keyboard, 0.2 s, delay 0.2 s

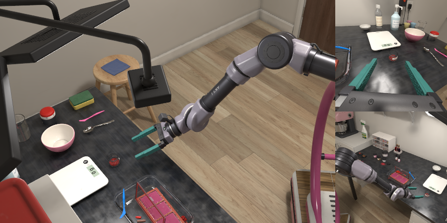R -162 1125 1039, -89 42 -18, -20 0 98, 80. Camera 1199, -3 67 74, 100 4 0

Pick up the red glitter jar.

> a16 f11
